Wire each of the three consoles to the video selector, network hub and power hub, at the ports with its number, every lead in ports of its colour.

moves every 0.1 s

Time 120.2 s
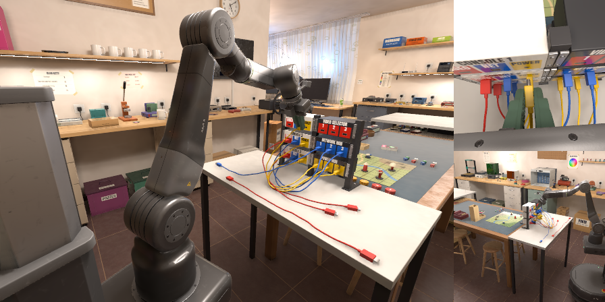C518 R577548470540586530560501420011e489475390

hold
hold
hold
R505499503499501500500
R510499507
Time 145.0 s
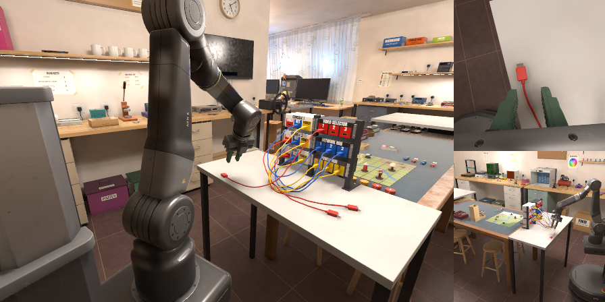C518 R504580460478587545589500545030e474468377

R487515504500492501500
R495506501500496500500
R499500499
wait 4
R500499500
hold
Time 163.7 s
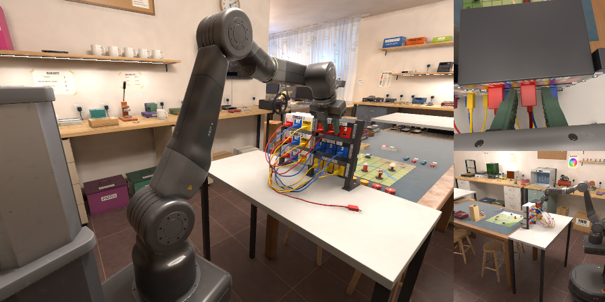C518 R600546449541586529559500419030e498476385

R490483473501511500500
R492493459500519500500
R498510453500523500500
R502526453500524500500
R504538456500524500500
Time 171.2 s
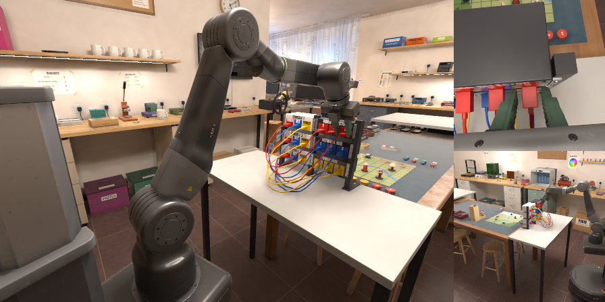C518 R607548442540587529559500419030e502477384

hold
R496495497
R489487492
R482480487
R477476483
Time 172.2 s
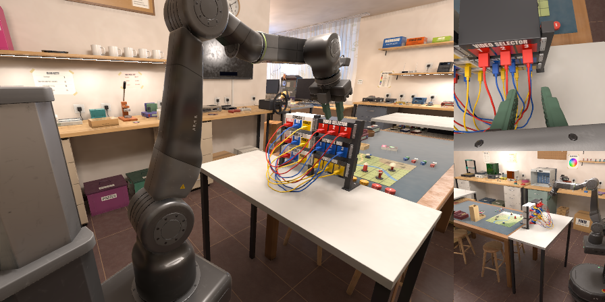C518 R589530429541586530559500419030e483468370

R477478483
R481482487
R490490493
R497497498
hold
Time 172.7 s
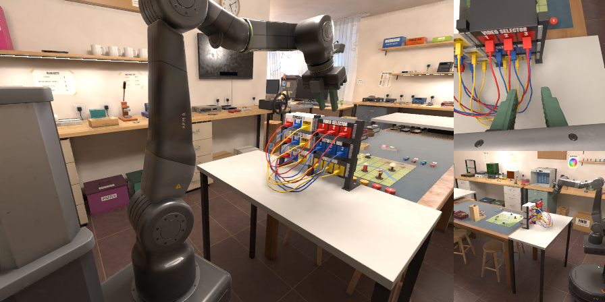C518 R582522423541586530559500419030e475467364

hold
hold
hold
hold
hold
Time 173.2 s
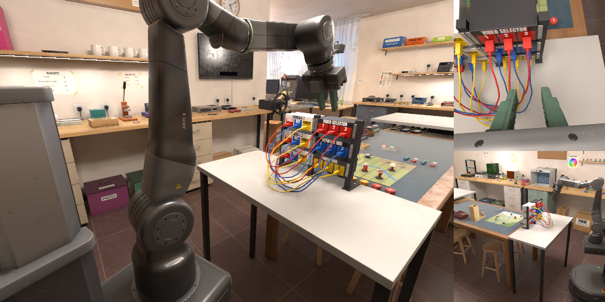C518 R582522423540587529559500419030e475467364

hold
hold
hold
hold
hold
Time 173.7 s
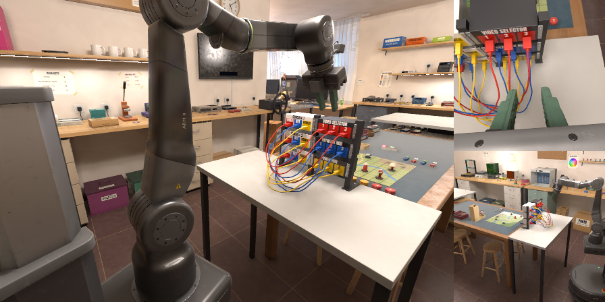C518 R582522423540587529559500419030e475467364

done
